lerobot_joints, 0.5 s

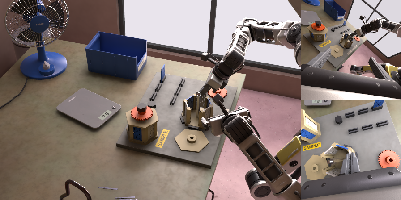R joints 41 61 -54 136 -143 100 87, 390 -269 815, 46 -23 -86, -44 -90 0, 3. L joints 48 39 -28 110 -74 81 -22, 407 69 987, -4 -87 -50, -98 -7 21, 110. Torso joints 311. Base. Camera 774 1216 2006, -10 -77 -63, -99 13 -1
{"right_j1.pos": 40.8, "right_j2.pos": 60.9, "right_j3.pos": -53.5, "right_j4.pos": 136.4, "right_j5.pos": -142.6, "right_j6.pos": 99.7, "right_j7.pos": 87.1, "right_grip.pos": 3, "left_j1.pos": 48.2, "left_j2.pos": 39.0, "left_j3.pos": -28.0, "left_j4.pos": 110.4, "left_j5.pos": -73.9, "left_j6.pos": 80.7, "left_j7.pos": -22.1, "left_grip.pos": 100, "t1.pos": 311.4, "forward.pos": 0.0, "left.pos": 0.0, "turn_left.pos": 0.0}

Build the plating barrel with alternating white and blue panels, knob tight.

{"right_j1.pos": 38.5, "right_j2.pos": 60.9, "right_j3.pos": -55.0, "right_j4.pos": 135.3, "right_j5.pos": -145.7, "right_j6.pos": 97.1, "right_j7.pos": 87.5, "right_grip.pos": 0, "left_j1.pos": 48.3, "left_j2.pos": 38.9, "left_j3.pos": -28.1, "left_j4.pos": 110.3, "left_j5.pos": -73.9, "left_j6.pos": 80.7, "left_j7.pos": -22.2, "left_grip.pos": 100, "t1.pos": 311.4, "forward.pos": -0.2, "left.pos": 0.0, "turn_left.pos": 0.0}
